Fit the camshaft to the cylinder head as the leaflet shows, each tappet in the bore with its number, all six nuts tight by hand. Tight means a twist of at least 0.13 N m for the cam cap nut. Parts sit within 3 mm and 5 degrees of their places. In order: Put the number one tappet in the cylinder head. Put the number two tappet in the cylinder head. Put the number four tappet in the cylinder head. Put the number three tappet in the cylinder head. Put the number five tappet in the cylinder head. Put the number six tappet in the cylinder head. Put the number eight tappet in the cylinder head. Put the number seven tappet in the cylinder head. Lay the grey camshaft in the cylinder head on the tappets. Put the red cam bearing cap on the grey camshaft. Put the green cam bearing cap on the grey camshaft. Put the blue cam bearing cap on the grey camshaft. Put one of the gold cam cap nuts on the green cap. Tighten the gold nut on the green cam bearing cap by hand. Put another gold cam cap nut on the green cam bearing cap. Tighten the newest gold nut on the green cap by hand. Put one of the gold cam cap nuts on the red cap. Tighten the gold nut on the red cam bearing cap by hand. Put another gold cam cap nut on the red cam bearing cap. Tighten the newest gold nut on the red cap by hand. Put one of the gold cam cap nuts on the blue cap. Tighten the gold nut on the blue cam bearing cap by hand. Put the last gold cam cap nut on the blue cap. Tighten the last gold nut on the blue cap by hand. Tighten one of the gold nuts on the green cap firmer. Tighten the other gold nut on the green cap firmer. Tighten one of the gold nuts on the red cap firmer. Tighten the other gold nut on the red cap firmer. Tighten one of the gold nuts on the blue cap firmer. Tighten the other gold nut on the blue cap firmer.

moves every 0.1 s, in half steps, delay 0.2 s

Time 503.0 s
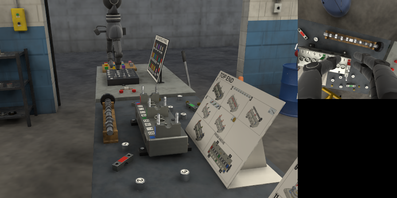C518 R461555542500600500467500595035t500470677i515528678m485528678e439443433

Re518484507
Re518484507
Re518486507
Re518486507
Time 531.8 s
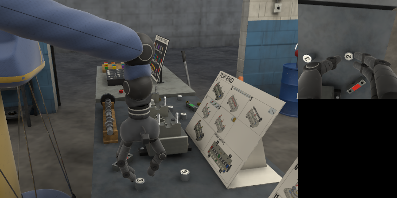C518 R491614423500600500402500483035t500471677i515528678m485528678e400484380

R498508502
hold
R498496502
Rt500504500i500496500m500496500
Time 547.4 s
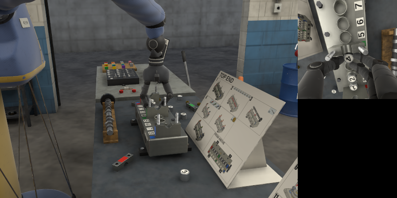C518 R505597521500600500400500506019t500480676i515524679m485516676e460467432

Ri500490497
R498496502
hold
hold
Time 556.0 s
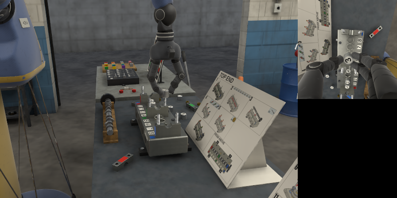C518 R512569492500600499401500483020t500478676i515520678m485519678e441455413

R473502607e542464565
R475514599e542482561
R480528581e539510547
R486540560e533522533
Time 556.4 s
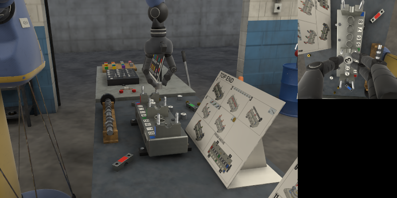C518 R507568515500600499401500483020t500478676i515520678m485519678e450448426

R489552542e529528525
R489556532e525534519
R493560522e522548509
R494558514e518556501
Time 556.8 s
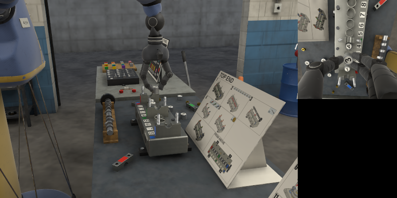C518 R504578527499600499401499483020t500478676i515520678m485519678e458450436

R496546508
R496532504
R498514502
hold
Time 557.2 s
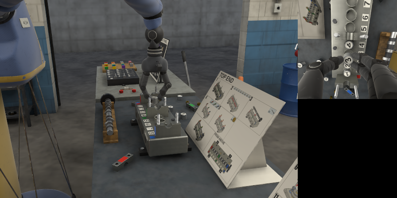C518 R503590529499600499401499483020t500478676i515520678m485519678e463460439

hold
hold
hold
R498500502
R496504502500500498500
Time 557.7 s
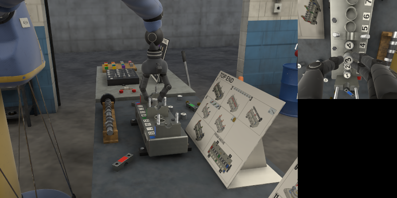C518 R503591529500600500401500483020t500478676i515520678m485519678e463461438

R496506500
R496506500
R496506502
R496508502
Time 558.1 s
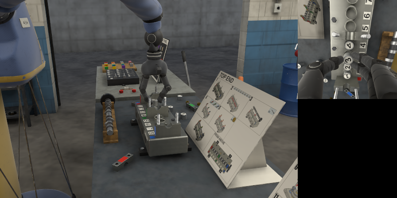C518 R503592529500600500401500483020t500478676i515520678m485519678e463462438

R498508502
R498508502
R498508502
R498506502
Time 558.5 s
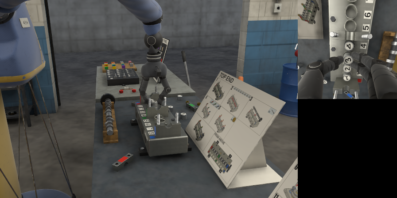C518 R503595529500600500401500483020t500478676i515520678m485519678e463463438

R498506502
R498506502
R498510500
R498508502
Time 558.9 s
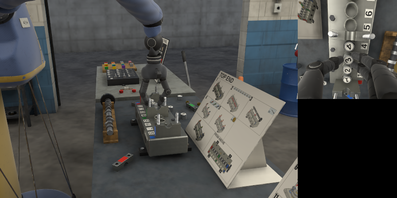C518 R503597529500600500401500483020t500478676i515520678m485520678e464464439

R498504502
R498496502
hold
hold
hold
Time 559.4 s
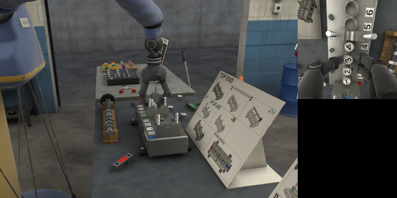C518 R503598529500600500401500483020t500478676i515520678m485519678e464465439

hold
Rt500506498i500495498m500495498
Rt500501500i500499500m500499500
Rt500499500i500501500m500501500
Rt500497500i500503500m500503500
hold
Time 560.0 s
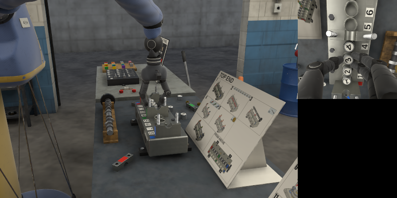C518 R503598529500600500401500483021t500478676i515521678m485520678e464465439

hold
hold
Rm500502500
R498492502t500496500i500504500m500505500
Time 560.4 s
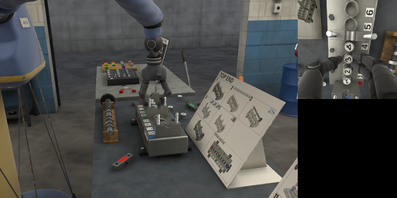C518 R503598529500600500401500483026t500475676i515524678m485523678e464465439

R500476504m500505500
R510460514500498500500
R529452535500494500500i500502500
R548458555500492500500
R560478568498490500500e536488573
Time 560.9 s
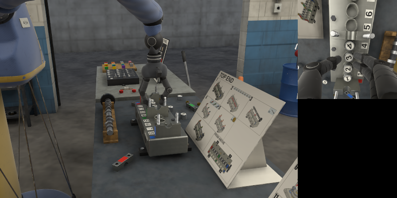C518 R504594530501600500402501483034t500471676i515527678m485527678e464463439

R566498574498490500500e543498589
R566510578500490500500e543512591
R562514578500490500500e539518587
R552514582500488498500e535518589
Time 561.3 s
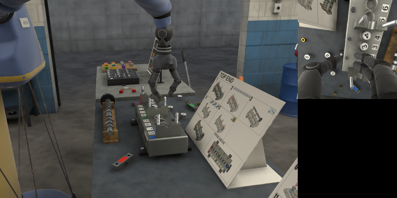C518 R516589543500600499403500476035t500471676i515528678m485528678e471460454

R541514589500488498500e531516589
R519516595500490498500
R503520598500490498500
R485532590502492498500
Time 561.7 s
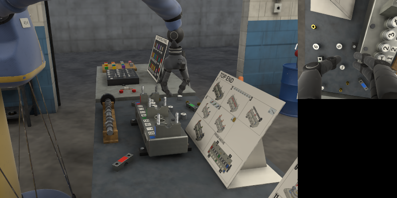C518 R528593561499600499405499468035t500471676i515528678m485528678e478463474

R478544573502494498500
R483552545500496498500
R491552522500498498500
R494540510e504526512
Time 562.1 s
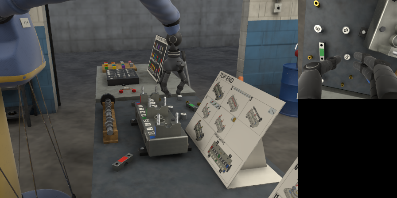C518 R527600579499600500407499462035t500471676i515528678m485528678e483469489

R496526504
hold
hold
hold
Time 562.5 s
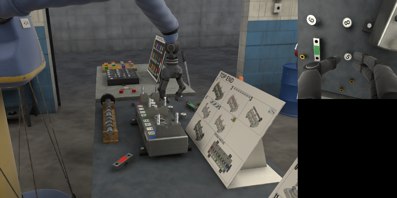C518 R526609582500600499408500461035t500471676i515528678m485528678e484474493

hold
R498512502
R496526504
R496536504
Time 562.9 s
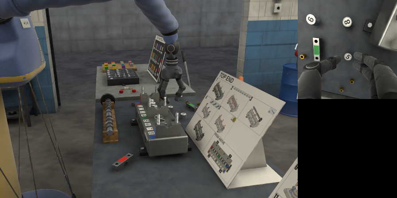C518 R526610582500600500408500462035t500471676i515528678m485528678e484474493

R498538504
R496532502
R498522502
R498508500
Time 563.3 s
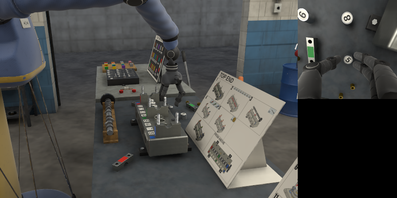C518 R525618583500600500408500462035t500471676i515528678m485528678e485479495

hold
hold
R498498502t500504500i500496500m500496500
Rm500495500
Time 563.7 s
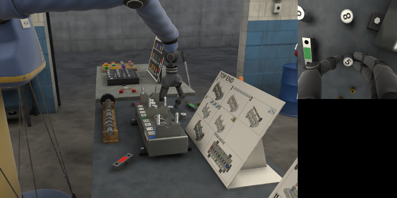C518 R525620582500600500408500462035t500471676i515528678m485528678e485481495

Rt500504500i500496500m500495500
Rt500504500i500496500m500495500
Rt500504500i500496500m500495500
Rt500499500i500496500m500499500
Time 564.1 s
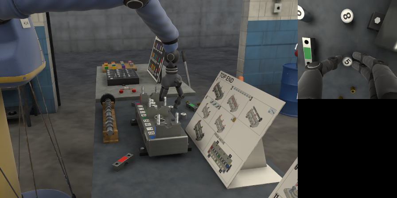C518 R525620583500600500408500462027t500475676i515524678m485524678e485481495

Rt500503499i500499500m500497499
Rt500507497i500497498m500494497
R498494502t500511496i500495498m500491497
R498478502
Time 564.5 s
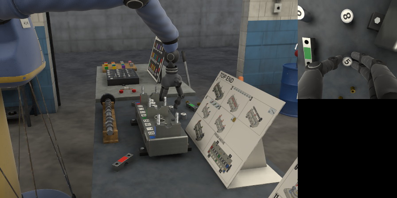C518 R525620583500600500408500462024t500475676i515521678m485522679e485481495

R498456502i500496499m500490497
R496428500t500508498m500489497
R494406496e491440482
R494394484m500488497
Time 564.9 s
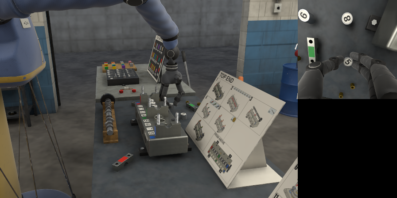C518 R525614583500600500408500462019t500478675i515516676m485523678e484479494

R491394472
R489402456
R486412440
R480426425500498502500t500509497m500487495e474456427
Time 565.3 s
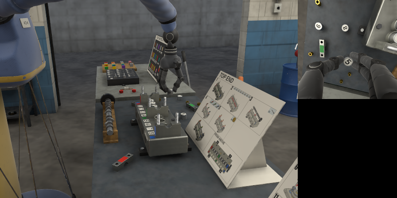C518 R524593578501600500408501462019t500479676i515516676m485523679e482465488

R477440415e470462417
R475454407e467474415
R475466403e463482409
R475472399e461488409
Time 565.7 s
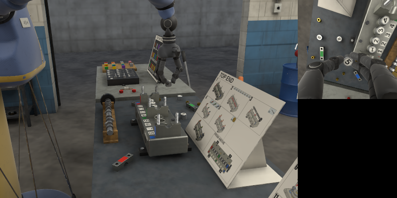C518 R520579561501600500408501461019t500479676i515516676m485523679e476455471

R475474399e457490409
R473478399e453492409
R473478399e451496413
R475482399e449500415
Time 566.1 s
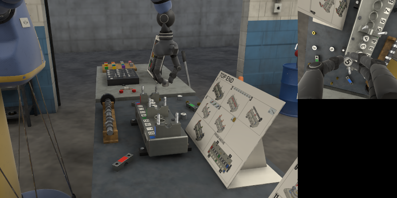C518 R516574539500600501408501461019t500479676i515516676m485523679e467451451

R475492399e450506419
R475508409e456516429
R480520425e464520443
R484534442
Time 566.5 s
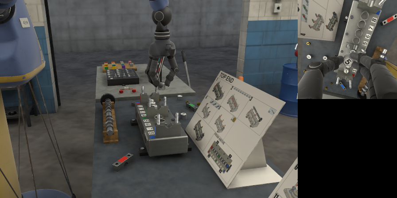C518 R511571518500600501408500461019t500479676i515516676m485523679e456450432

R489542456
R491552472
R493554482
R496544492
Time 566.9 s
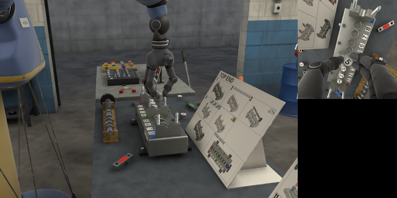C518 R508580506500600500408500461019t500479676i515516676m485523679e450455422

R496530498
R496514502
hold
hold
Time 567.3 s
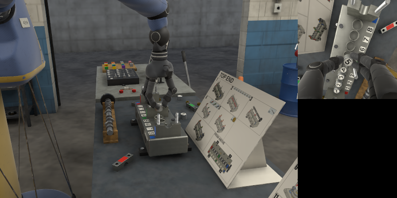C518 R507589504499600500408499461019t500479676i515516676m485523679e450460421

hold
R498500502i500498500m500489497
R500504502
R500506502500500498500
R498506502
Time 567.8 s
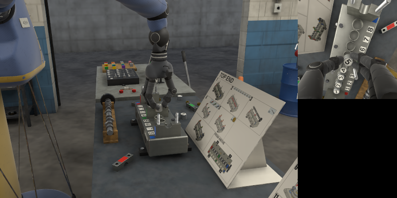C518 R507589504500600500408500461019t500479676i515516676m485523679e450461421

R496506502
R498506502
R498506502
R498508502
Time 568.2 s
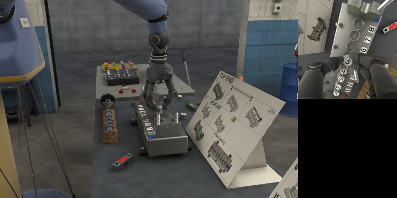C518 R508591504500600500408500461018t500479676i515516676m485523679e451462421

R498508502
R498508502
R498506502
R496506502
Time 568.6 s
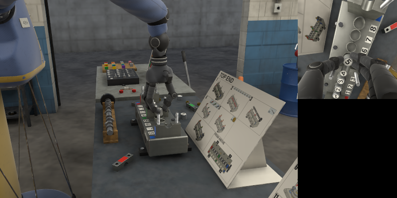C518 R508594504500600500408500461018t500479676i515516676m485523679e451463421

R496506502
R498508500
R498508502
R498508502
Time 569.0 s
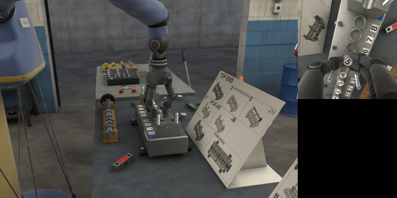C518 R508596504500600500408500461018t500479676i515516676m485523679e452465421

R500510502
R500506502
R498502502
R498502502
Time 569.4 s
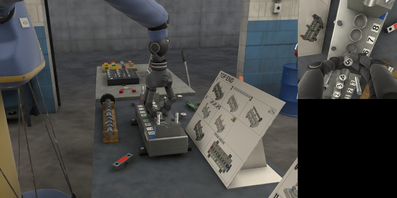C518 R508598504500600500408500461018t500479676i515516676m485524679e452466422

hold
hold
R498496502
hold
hold
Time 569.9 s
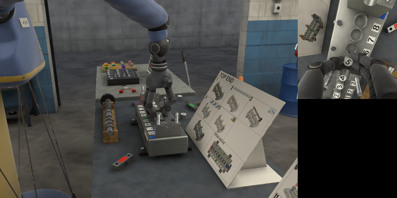C518 R507599504500600500408500461018t500479676i515515676m485524679e452466422

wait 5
Rt500506498m500492497
Rt500502500i500499500m500497500
Rt500499500i500501500m500501500
Rt500498500i500503500m500502500
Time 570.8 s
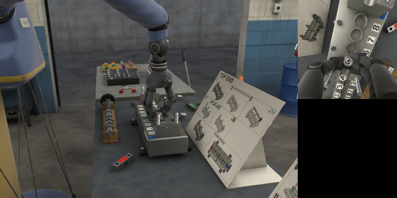C518 R507598504500600500408500461018t500479676i515515676m485524679e452466421

Rt500497499m500502499
Ri500503500
Rt500499500m500501500
hold
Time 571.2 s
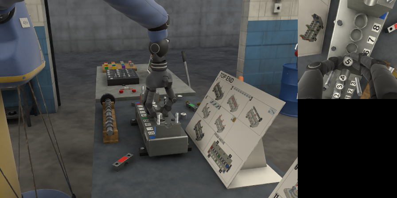C518 R508598504500600500408500461023t500476676i515517676m485526679e452466421

R498492502t500497501i500507501m500503500
R498478502t500496500i500508501
R500460502t500496500m500501499
R502432506500502502500t500497500i500505501
R508414516
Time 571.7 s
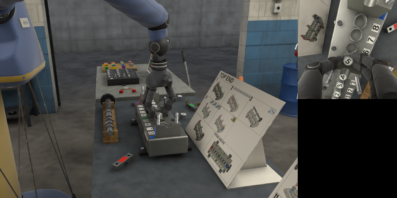C518 R508597504501600500408501461030t500474676i515523677m485529679e452466421

R523410533498504500500e511454528
R539422549498504500500e525458547
R556452564498506502500e542474565
R564486572500508502500e554496578
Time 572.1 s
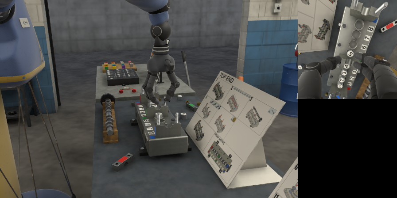C518 R510581507500600500407500462035t500471676i515527678m485528678e451458423

R568510578500508500500
R566526576500508498500
R564534574500508498500
R562536572500506498500
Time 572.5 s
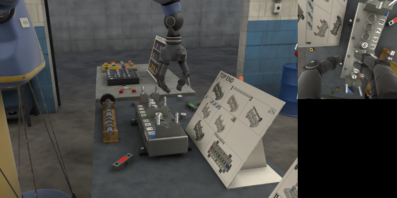C518 R524577521499600500406499467035t500471676i515528678m485528678e462455439

R562538574500506498500
R564538574500508498500e545534593
R564538574500508498500e541534595
R564536574500508496500e537540595
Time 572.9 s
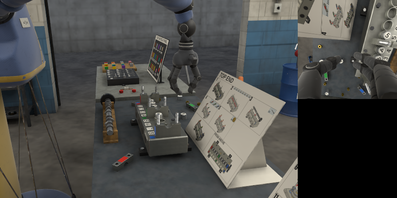C518 R538585537499600500404499472035t500471676i515528678m485528678e473461458

R564538572500508496500e533544597
R564540572500508498500
R562540570500508498500
R556544564500506496500
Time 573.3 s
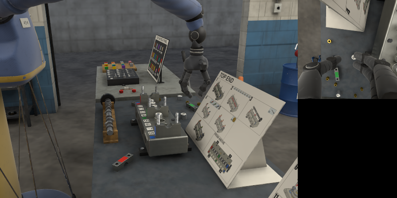C518 R552593553499600500403499478035t500471676i515528678m485528678e481468479

R543548549500504496500
R529550533500504496500
R514542516
R506528504
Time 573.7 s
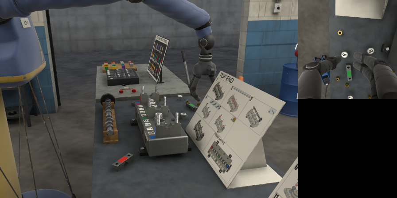C518 R564603566498600500402498482035t500471676i515528678m485528678e485478499

R500514500
R498502502
hold
hold
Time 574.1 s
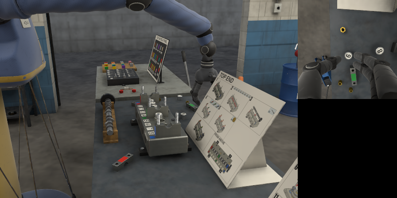C518 R566610568499600500401499483035t500471676i515528678m485528678e486483504

R496510502
R496524504
R496534504
R498536504
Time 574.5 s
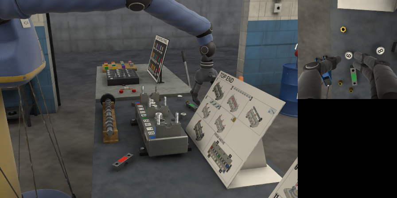C518 R566611568500600500401500483035t500471676i515528678m485528678e486484504

R496530502
R496520502
R498508500
hold
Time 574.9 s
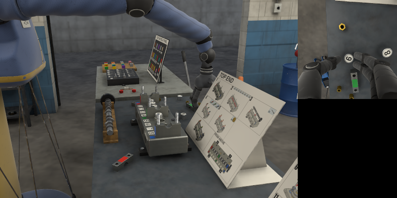C518 R566619569500600500401500483035t500471676i515528678m485528678e486489506

hold
Rt500503500i500497500m500496500
Rt500509500i500491500m500495500
Ri500496500m500495500
Rt500504500i500496500m500495500
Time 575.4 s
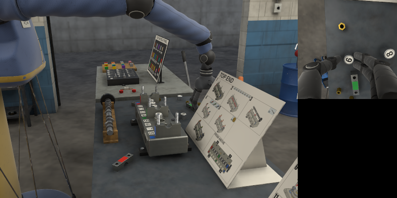C518 R566620569500600500401500483034t500471676i515527678m485528678e486490506

Rt500498500i500501500m500495500
Rt500501500i500499500m500499500
Rt500505499i500497499m500498499
Rt500509497i500494498m500496498
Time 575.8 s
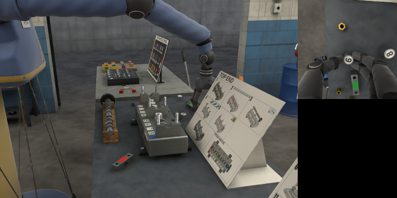C518 R566620569500600500401500483023t500477676i515523678m485522678e486490506

R496494500t500506498i500495498
R496478500t500506498i500494498m500495498
R494456498
R488428490
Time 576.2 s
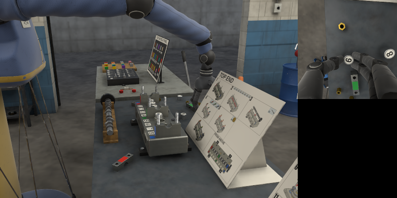C518 R566620569500600500401500483021t500479676i515522678m485521678e486490505

R477410477e495440462
R465408461t500507498
R456414449i500493498m500494498
R448428437t500509497i500492498
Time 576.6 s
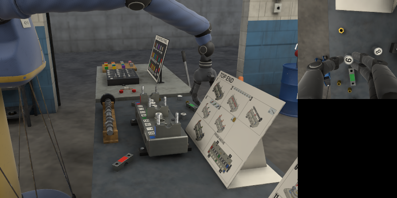C518 R564607566501600500401501483021t500479676i515522677m485521677e485480498

R442440430m500493498
R436452424
R434458422t500509497
R434462420
